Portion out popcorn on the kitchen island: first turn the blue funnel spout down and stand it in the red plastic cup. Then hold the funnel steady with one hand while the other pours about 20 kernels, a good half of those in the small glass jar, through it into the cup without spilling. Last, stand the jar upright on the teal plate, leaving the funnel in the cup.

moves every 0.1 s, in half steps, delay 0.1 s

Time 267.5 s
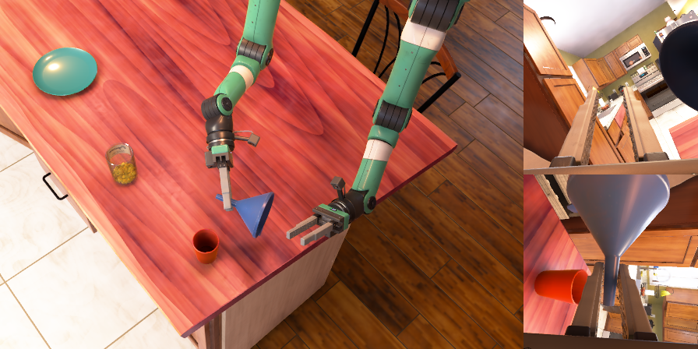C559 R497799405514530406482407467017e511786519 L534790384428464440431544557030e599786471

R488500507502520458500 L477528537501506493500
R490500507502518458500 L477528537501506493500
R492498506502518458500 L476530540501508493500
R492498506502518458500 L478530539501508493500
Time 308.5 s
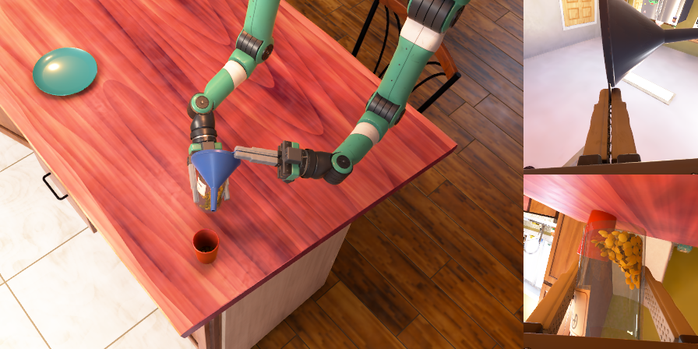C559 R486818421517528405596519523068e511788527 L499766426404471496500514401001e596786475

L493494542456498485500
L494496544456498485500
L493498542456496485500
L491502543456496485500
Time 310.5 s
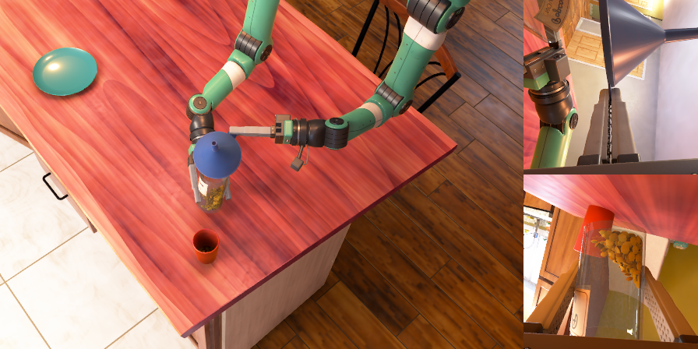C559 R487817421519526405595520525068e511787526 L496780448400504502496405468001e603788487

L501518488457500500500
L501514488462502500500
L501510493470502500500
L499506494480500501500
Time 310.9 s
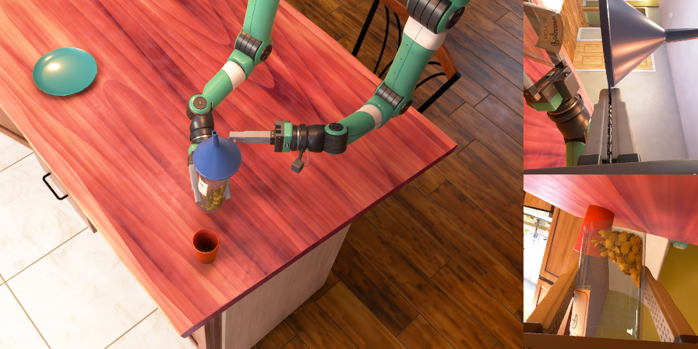C559 R487817421519526405595520525068e511787526 L496783447400504501496401491001e603788486

L501502497491500500500
L501500497
hold
hold
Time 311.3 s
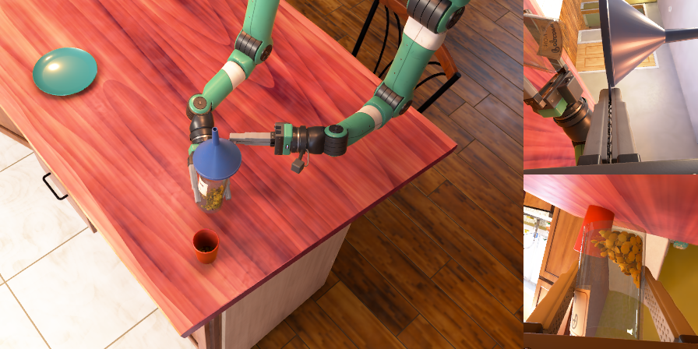C559 R487817421519526405595520525068e511787526 L496784446400504501496400499001e602788486

hold
L480402501499500528500
L470342500499500546500
L490460498499502512500
L522632499499502464500
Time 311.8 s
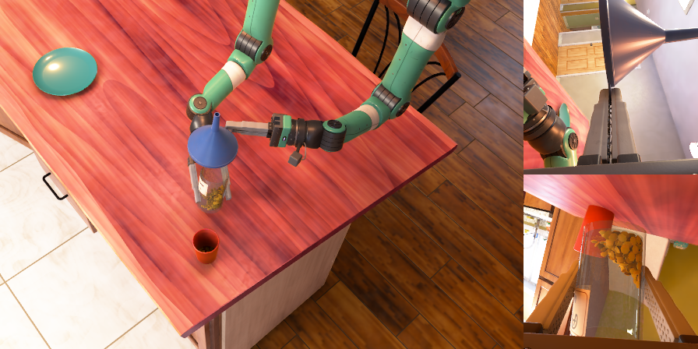C559 R487817421519526405595520525068e511787526 L493768446401488501512401500001e600788484

L514574501501500481500
L486402503501500527500
R497498499498500501500 L486436499500500516500
L515598499498500471500
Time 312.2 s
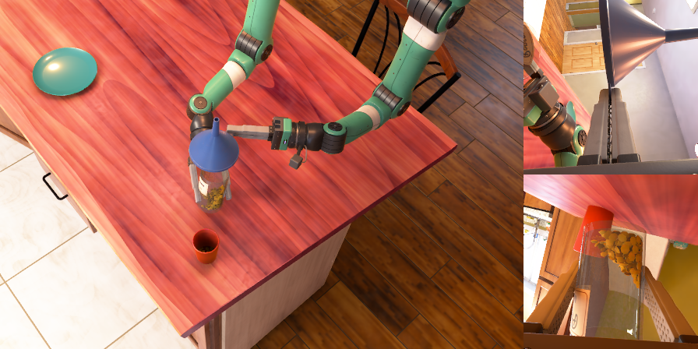C559 R487817421519526405595520525068e511787526 L493770446400490502510400500001e601788485

L514562501500500484500
L486386503502500533500
L474346498500500543500
L496466500500500509500
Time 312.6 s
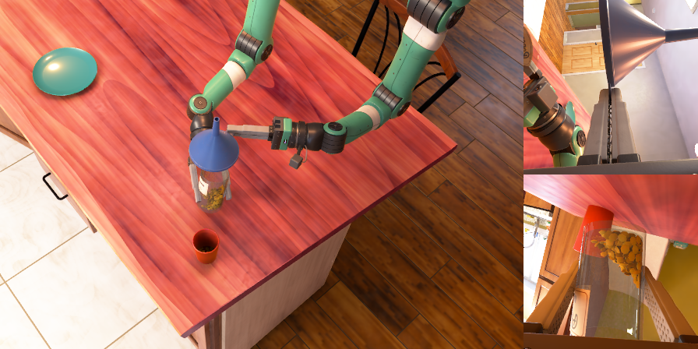C559 R487817421519525405595520524068e511787527 L493769446401489502511401500001e601788485

L519594501500500475500
L523630501499500464500
L516596500499500473500
hold
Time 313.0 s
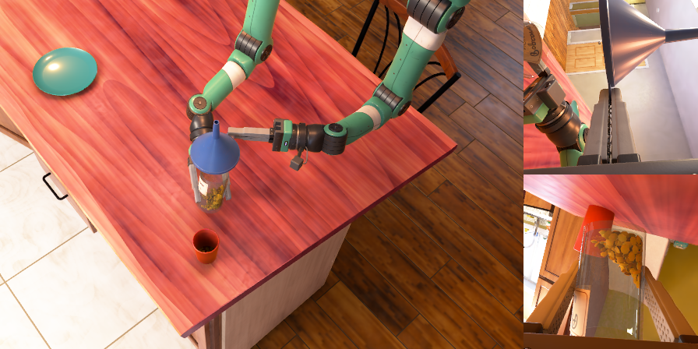C559 R487817421519525405595520525068e511787526 L495781446400500502500400500001e601788485

L502512499
hold
hold
L500498500504500500500
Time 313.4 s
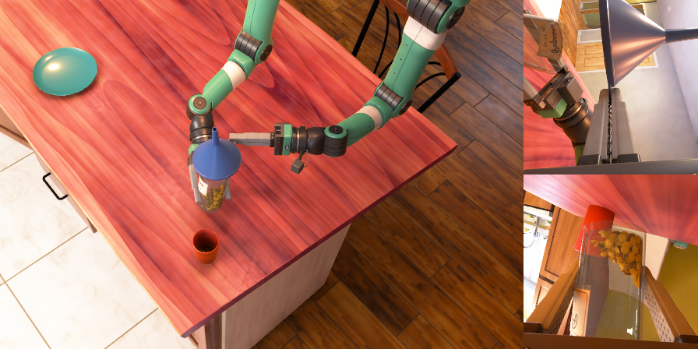C559 R487817421519525405595520525068e511787526 L496784446400504502496400500001e602788486

L499496503509500500500
L500492504519500501500
L500488509528500501500
L500484509538500500500
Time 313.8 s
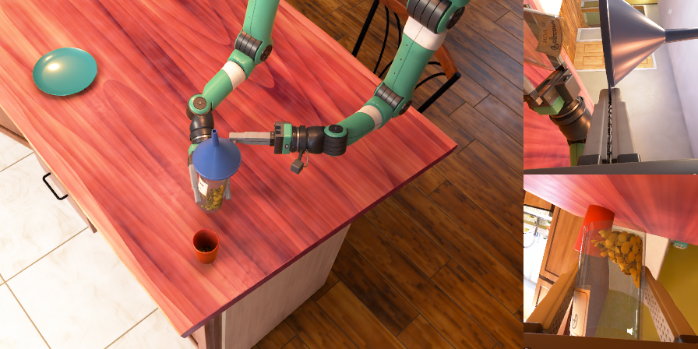C559 R487817421519525405595520525068e511787526 L496783447400503502497400493001e602788486

L498482510543500500500
L498480510546498498500
L498476510547498500500
L499472507547498500500
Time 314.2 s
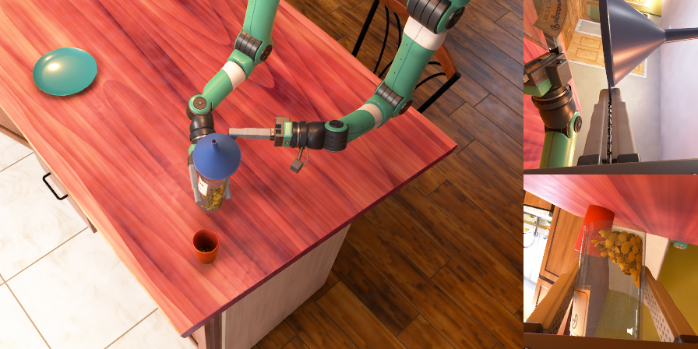C559 R487817421519525405595520525068e511787526 L496780448400503502496406467001e603788486

L499470503546500501500
L498468501546500501500
L499468498547498500500
L499468494548498501500
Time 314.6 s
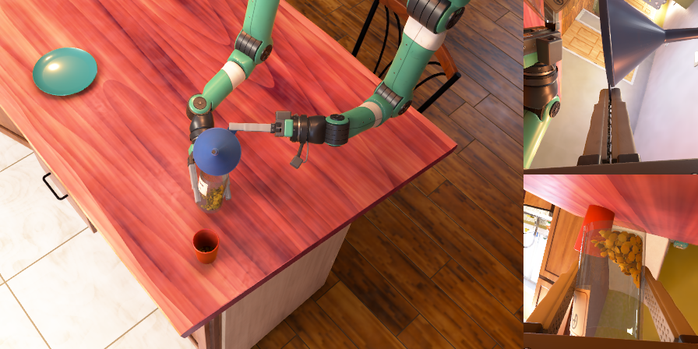C559 R487817421519525405595520525068e511787526 L496776449400503502496417445001e602788486

L501466488547498502500
L500468479545500508500
L503468471543500513500
L504474466543500518500
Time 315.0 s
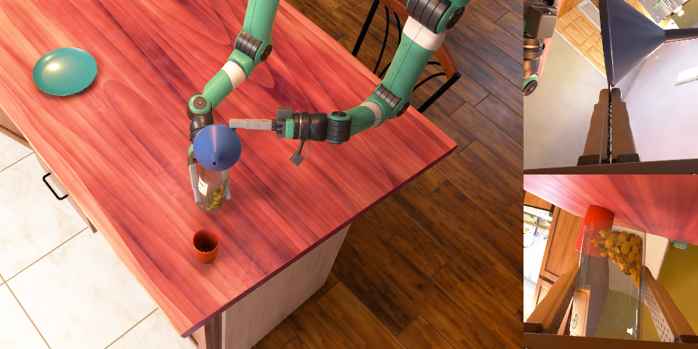C559 R487817421519525405595520525068e511787526 L496770447400500502498438421001e601788484

L508478460542500519500
L508484460543502518500
L509486457543502518500
L508490460543502518500
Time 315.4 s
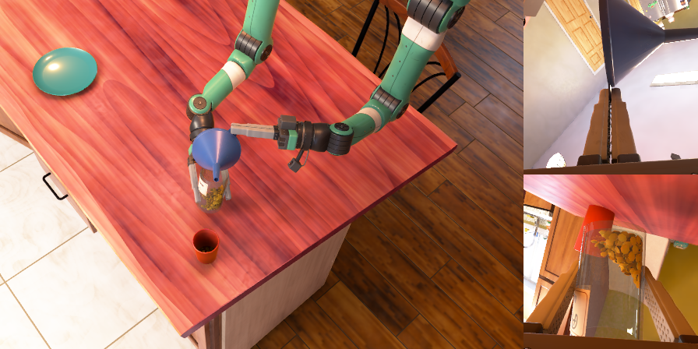C559 R487817421519525405595520525068e511787526 L497766441400490501503458409001e599788482

L508494460543502518500
L510498459543502518500
L510500459545502517500
L510502459544504515500
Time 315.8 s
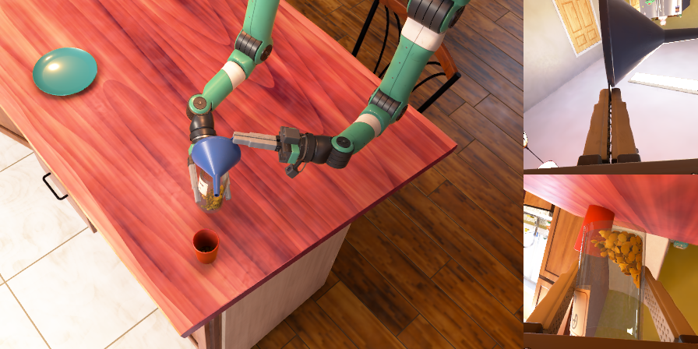C559 R487817421519525405595520525068e511787526 L498765434402480499505484401001e598787480

L510504459544504515500
L510504459544504515500
L510506459544504515500
L510508459544504515500
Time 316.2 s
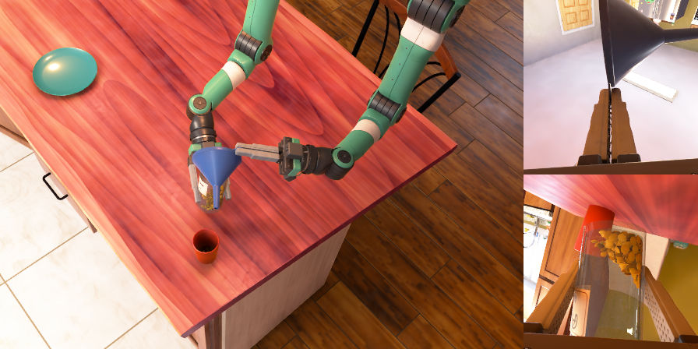C559 R487817421519525405595520525068e511787526 L500765426404471494502511401001e597787477

L509510457544504515500
L509512457545504517500
L509512457545504517500
L509512457543504518500
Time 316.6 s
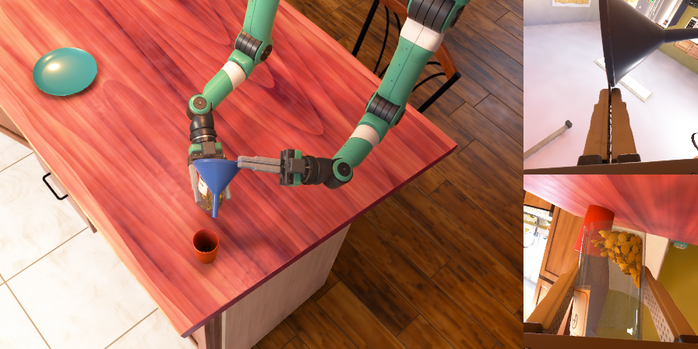C559 R487817421519525405595520525068e511787526 L502767419407465488497538407001e596786475

L510514456542504516500
L510516456542502516500
L510516454545502517500
L508516455545502517500
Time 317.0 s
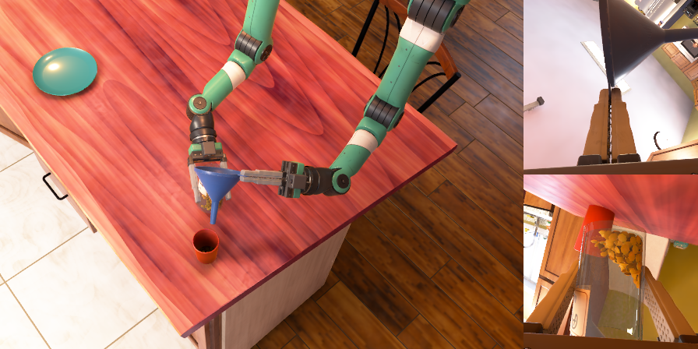C559 R487817421519525405595520525068e511787526 L504770410411459479489562423001e594785472

L508516455543504518500
L508516455543504518500
L510518454543502518500
L507516458541502517500
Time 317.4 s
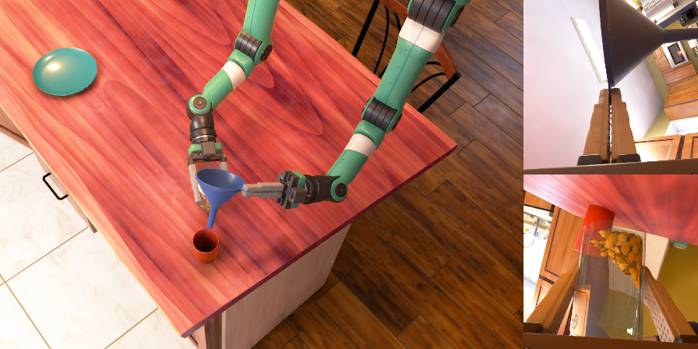C559 R487817421519525405595520525068e511787526 L505772403415457471481577440001e592784469

L505516463535502515500
L504512473526502511500
L504508482517500507500
L502504490
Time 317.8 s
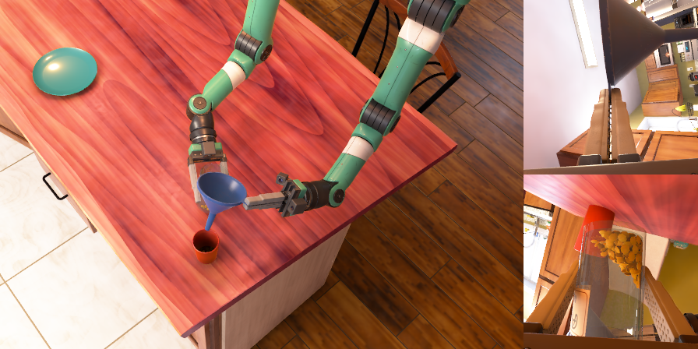C559 R487817421519525405595520525068e511787526 L506775396418456462472587460001e590783466

hold
L499500498501500502500
hold
hold
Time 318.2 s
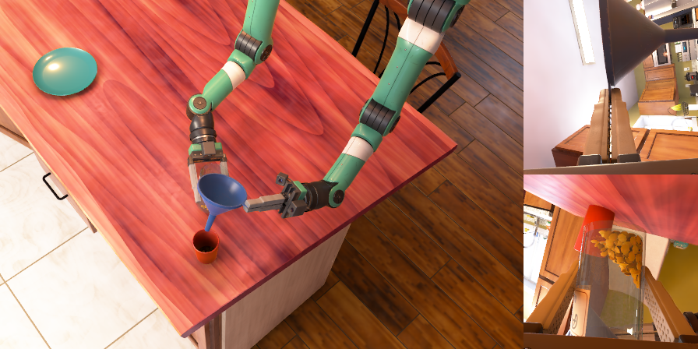C559 R487817421519525405595520525068e511787526 L507776395419456461471588462001e590783466

L496502497503500496500
R497498499 L494504494508500494500
R489494497501502502500 L488510486515498490500
R478488493502504508500 L482516480523498483500
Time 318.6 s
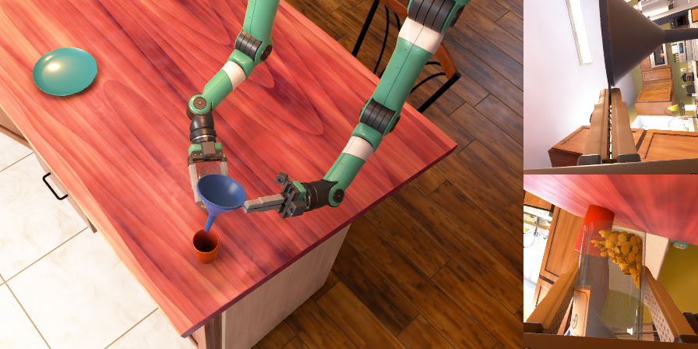C559 R487817421519525405595520525068e510787526 L506776395418458460473589463001e590783466

R458478489506508515500 L474524473530498480500
R441468484508512523500 L473530467534496475500
R424458477509518529500 L471534463536496474500
R416450470510520536500 L473536462534494475500
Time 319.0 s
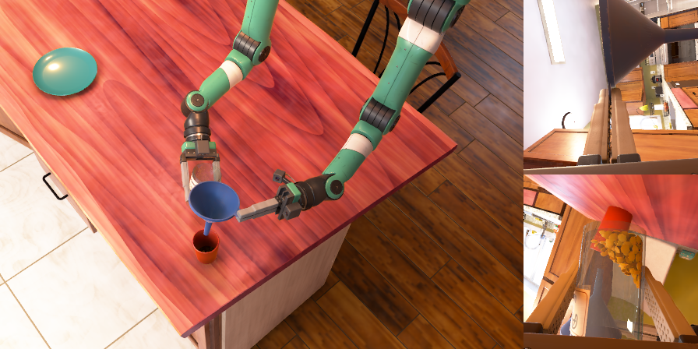C559 R480814419512530405594528521068e509787525 L502781390415478453486597480001e590783467

R416446465511522537500 L478542467530496480500
R420442461512520539500 L483548473525496482500
R429444456512520539500 L489554483517498489500
R437444450513520541500 L493558490
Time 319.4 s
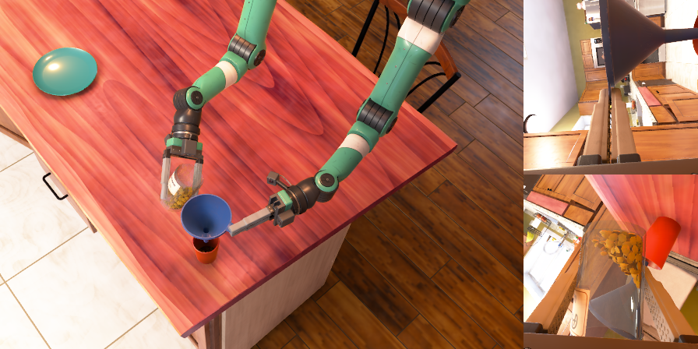C559 R467806414495537407588545513068e506786520 L498787385414495449497600496001e588782465

R446446445513522541500 L496556497505500497500
R455446440512522539500 L499548498
R465450435514522538500 L500536500
R476456434514520538500 L500526500
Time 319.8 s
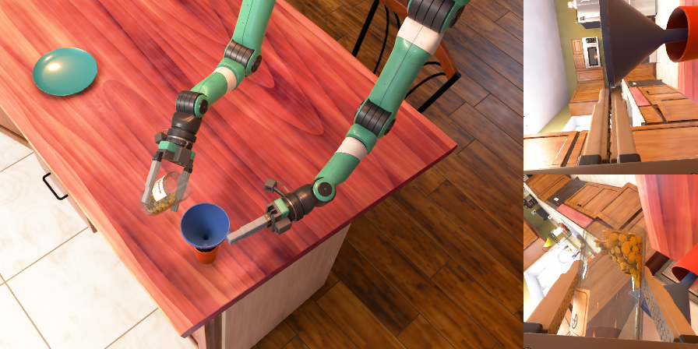C559 R457796404474540412576565507068e503782510 L497796384414500448500600500001e586780463

R489464438514516538500
R500472448512512539500 L500506500
R506482465510508540500
R509488479507506539500
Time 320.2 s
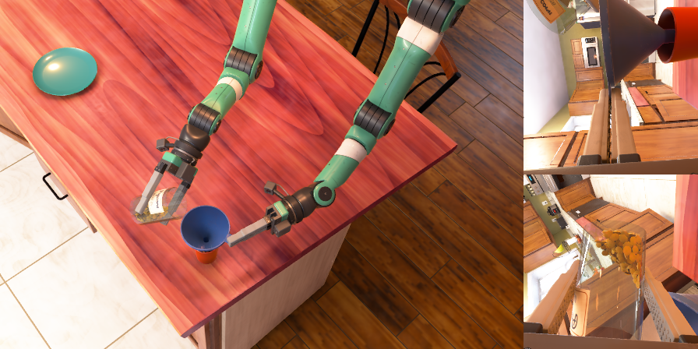C559 R454789392454537419557582506068e503777499 L497799384414500448500600500001e586780462

R510494490507502539500
R512494496506500537500
R512496498508500536500
R512494498506500537500
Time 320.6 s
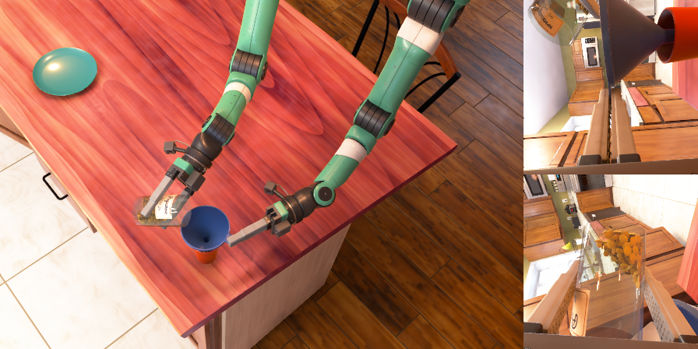C559 R456787390445529421537593508068e507776497 L497799384414500448500600500001e586780462

R512494498507500539500
R514492497507500539500
R514490497506500537500
R514488497506500537500
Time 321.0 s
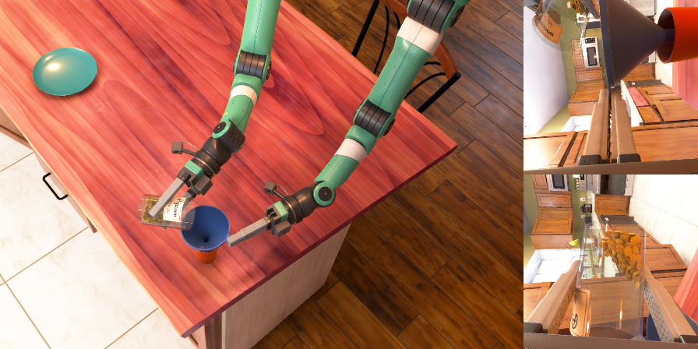C559 R458786390440519422514598513068e509777497 L497799384414500448500600500001e586780462

R512488498505500536500
R512490498505500531500
R510492497505500522500
R505494497503500514500
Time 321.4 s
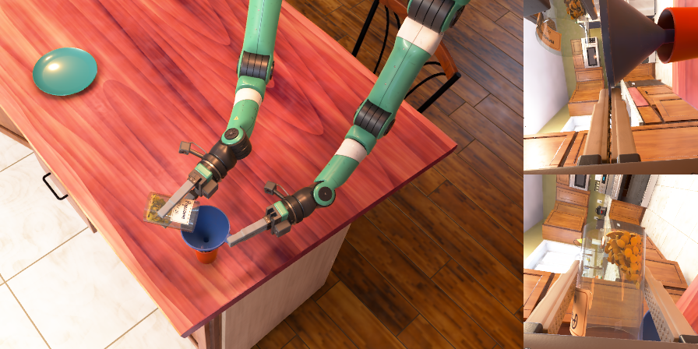C559 R460785390437510423496599516068e511777497 L497799384414500448500600500001e586780462

R502496499
hold
hold
hold
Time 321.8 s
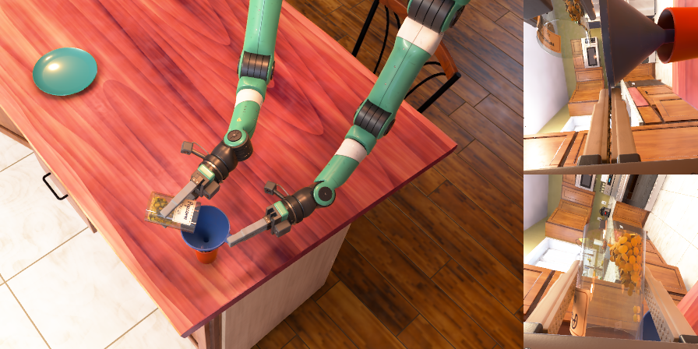C559 R461784389437507423490598517068e512777497 L497799384414500448500600500001e586780462

hold
R500498500501500502500
hold
hold
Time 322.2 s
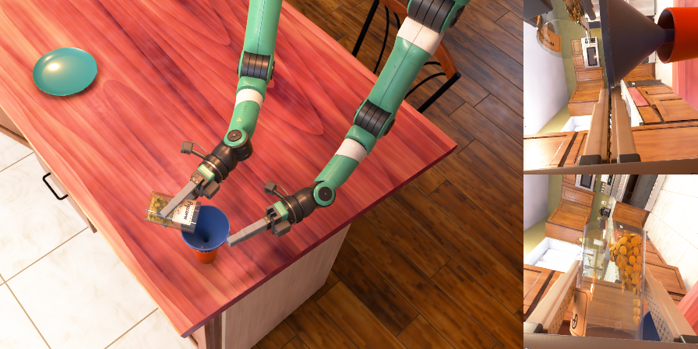C559 R461784389437507423490598517068e512777497 L497799384414500448500600500001e586780462

hold
hold
R508490498502500521500
R515482499506500537500
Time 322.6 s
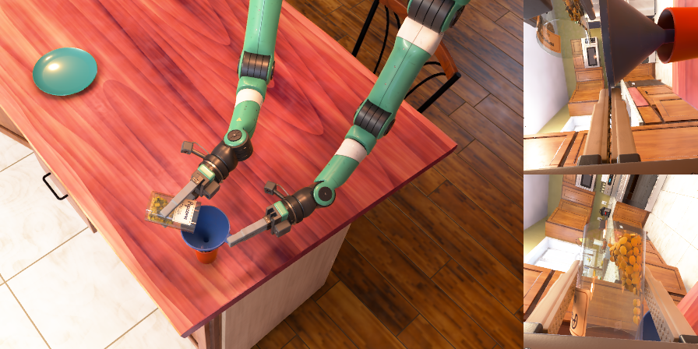C559 R461784389437507423489598517068e512777497 L497799384414500448500600500001e586780462

R509490500503500519500
R494506501496500484500
R485512501493500470500
R491508500497500486500
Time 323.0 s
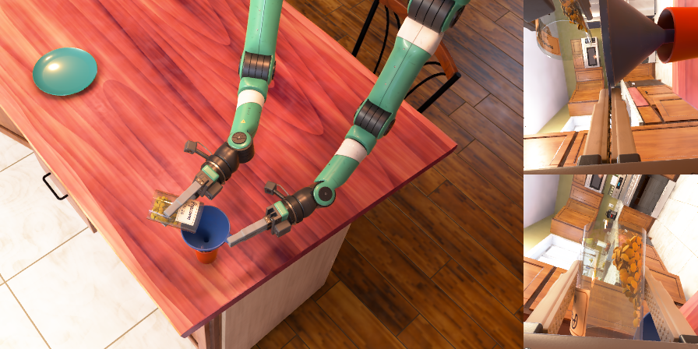C559 R462783389436503423484597518068e512777497 L497799384414500448500600500001e586780462

R508490498503500519500
R519480497507500539500
R510490497502500517500
R492508502496500480500
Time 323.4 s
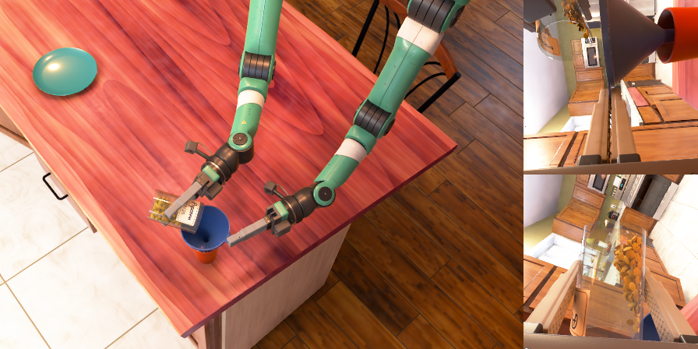C559 R463782389436499423474595520068e512777497 L497799384414500448500600500001e586780462

R485516501493500465500
R492508502497500481500
R508490498504500520500
R517478498508500541500
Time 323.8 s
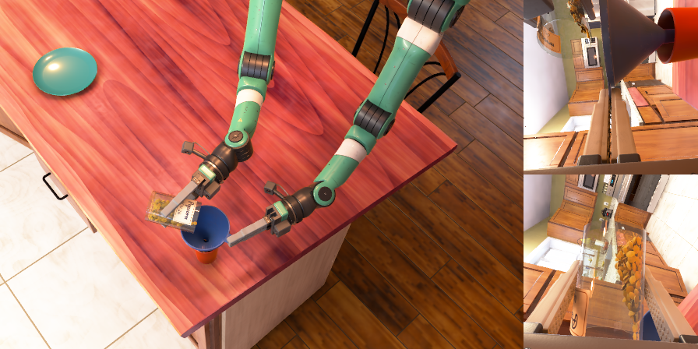C559 R461784390436505423487598517068e512777497 L497799384414500448500600500001e586780462

R506490499503500519500
R491510500495500478500
R483518502492500464500
R491508500497500481500
